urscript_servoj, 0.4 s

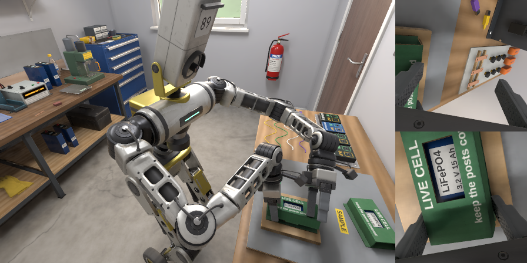R joints 71 11 -78 99 -123 98 -118, 434 25 47, 27 1 -96, 33 -94 8, 77. L joints 69 32 -66 89 -91 57 67, 542 8 122, 24 -70 -67, 22 -63 74, 95. Torso joints 323. Base. Camera 508 -459 646, -52 64 -56, 79 62 -2
servoj([1.2340, 0.1882, -1.3654, 1.7213, -2.1515, 1.7041, -2.0567]) # right
rq_move(75) # right
servoj([1.2046, 0.5517, -1.1490, 1.5448, -1.5917, 0.9904, 1.1701]) # left
rq_move(34) # left
set_torso([0.323])
set_base([0.000, 0.000, 0.0000])

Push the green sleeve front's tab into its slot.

servoj([1.2358, 0.1902, -1.3648, 1.7266, -2.1518, 1.7022, -2.0610]) # right
rq_move(100) # right
servoj([1.2000, 0.5500, -1.1505, 1.5426, -1.5929, 0.9858, 1.1658]) # left
rq_move(33) # left
set_base([0.000, 0.000, 0.0002])
